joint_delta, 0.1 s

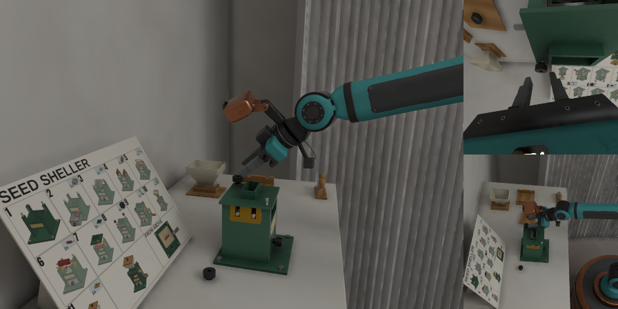R joints 27 -15 121 1 26 -21, 592 -272 199, 67 -33 -67, 22 94 -25, 35. Camera 659 550 446, -4 -97 -25, -100 4 1

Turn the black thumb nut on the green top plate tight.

R499512464494592312500
